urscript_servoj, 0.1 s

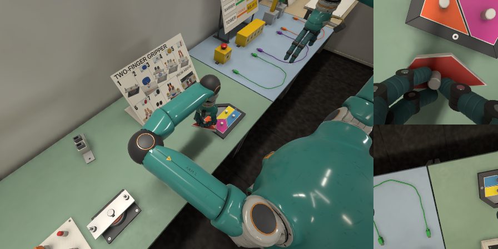R joints 42 136 13 99 -41 104 118, 364 -353 335, 0 0 -100, 0 100 0, 126, tips 0 -75 146, 12 74 147, -12 74 147. L joints 126 52 -80 107 -77 88 -71, 456 47 96, 0 2 -100, -90 -44 -1, 2, tips 0 11 145, 12 -12 147, -12 -5 145. Torso joints 362. Base. Camera 155 373 768, 44 -33 -84, -63 -78 -2
servoj([0.7286, 2.3666, 0.2339, 1.7311, -0.7239, 1.8219, 2.0603]) # right
rq_move(0) # right
set_thumb([0.000, -0.075, 0.146]) # right
set_index([0.012, 0.074, 0.147]) # right
set_middle([-0.012, 0.074, 0.147]) # right
servoj([2.1905, 0.8994, -1.3944, 1.8732, -1.3515, 1.5322, -1.2396]) # left
rq_move(251) # left
set_thumb([0.000, 0.011, 0.145]) # left
set_index([0.012, -0.012, 0.147]) # left
set_middle([-0.012, -0.005, 0.145]) # left
set_torso([0.362])
set_base([0.000, 0.000, 0.0000])

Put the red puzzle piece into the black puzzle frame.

servoj([0.7237, 2.3603, 0.2294, 1.7416, -0.7276, 1.8126, 2.0631]) # right
servoj([2.2219, 0.7566, -1.4288, 1.7296, -1.3490, 1.5128, -0.9281]) # left
rq_move(255) # left
set_thumb([0.000, 0.007, 0.144]) # left
set_index([0.012, -0.005, 0.145]) # left
set_torso([0.366])
